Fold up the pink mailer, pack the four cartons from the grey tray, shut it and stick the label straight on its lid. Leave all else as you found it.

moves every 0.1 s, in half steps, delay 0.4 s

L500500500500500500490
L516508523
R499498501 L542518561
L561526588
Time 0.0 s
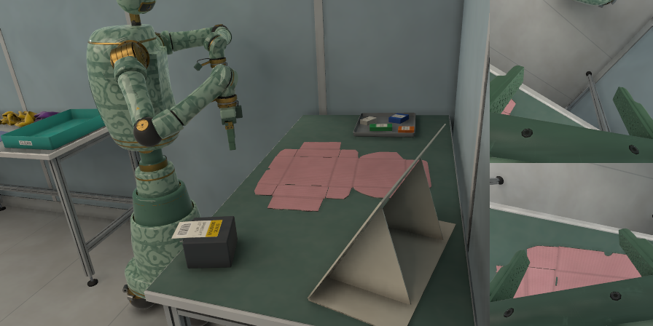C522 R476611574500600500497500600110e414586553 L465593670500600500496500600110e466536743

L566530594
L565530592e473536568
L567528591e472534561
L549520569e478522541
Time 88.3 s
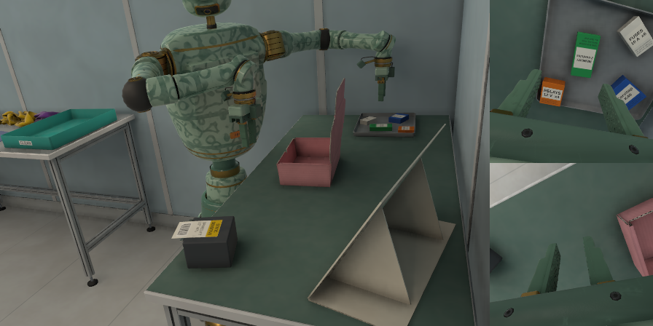C522 R491601541500600500556500583030e421551524 L629612657498600500537500593071e579551713

L520512487499498496500
L503498500499498496500
hold
L500504500500500497493
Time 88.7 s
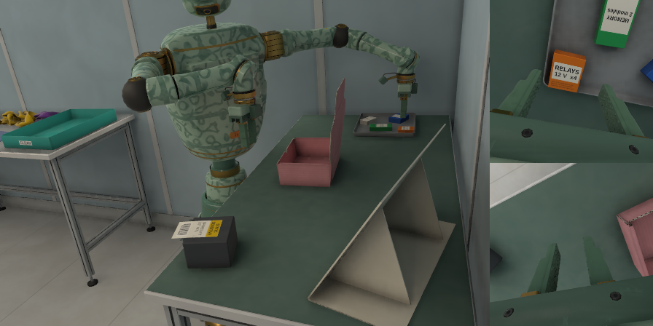C522 R491601541500600500556500583030e421551524 L646627645498600500537500593071e592547690

L499524499500500500500
L496544501
L499554501
L499552501
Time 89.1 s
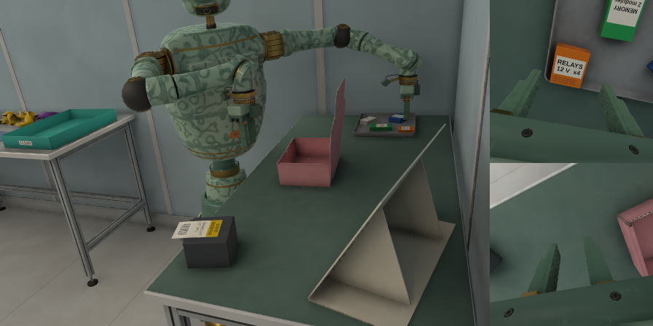C522 R491601541500600500556500583030e421551524 L647627644500600500537500593069e594547686

L500542500
L500530500
L497514500
L499508501
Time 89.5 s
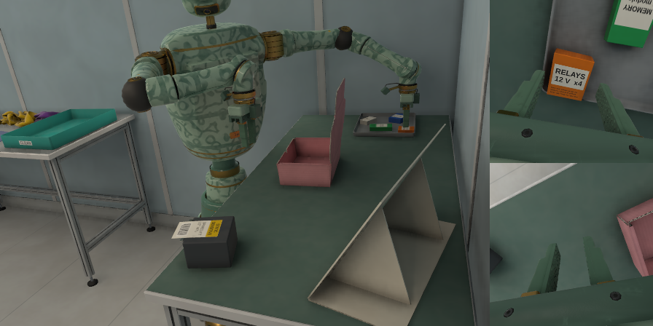C522 R491601541500600500556500583030e421551524 L647637644499600500537500593064e594549683

hold
hold
L499504501503500500472
L499500501
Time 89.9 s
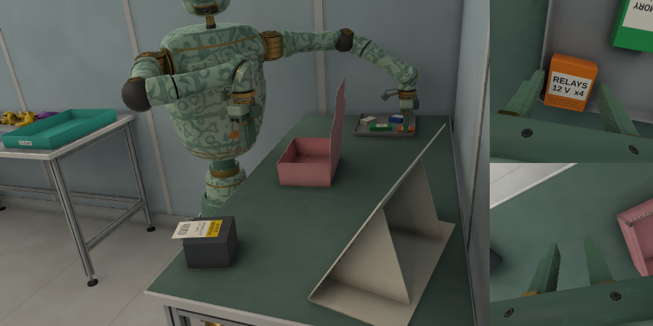C522 R491601541500600500556500583030e421551524 L647641644500600499536501593064e595551680

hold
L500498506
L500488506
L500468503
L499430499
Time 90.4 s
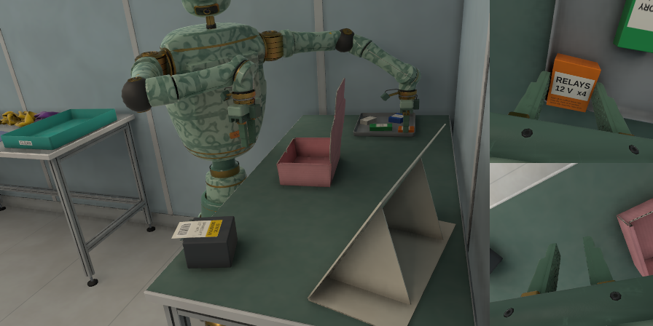C522 R491601541500600500556500583030e421551524 L647641643500600499536501593049e595551680

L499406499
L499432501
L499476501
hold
